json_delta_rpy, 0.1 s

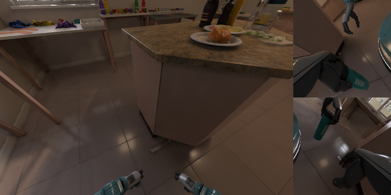R 280 -239 265, 0 0 -100, 91 42 0, 46, tips 15 17 124, 24 77 125, 7 77 125. L 358 31 284, -1 0 -100, -43 90 0, 47, tips 15 -14 124, 25 -76 126, 6 -77 126. Base. Head -14 46. Camera 293 -20 1071, 67 -17 -72, -25 -97 0

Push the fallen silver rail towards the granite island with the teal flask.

{"right": {"position": {"x": 0.0, "y": 0.3, "z": 0.8}}, "left": {"position": {"x": -0.3, "y": -0.5, "z": 0.6}, "rotation": {"roll": -0.1, "pitch": -0.4, "yaw": 0.0}, "grip": 0.34}}
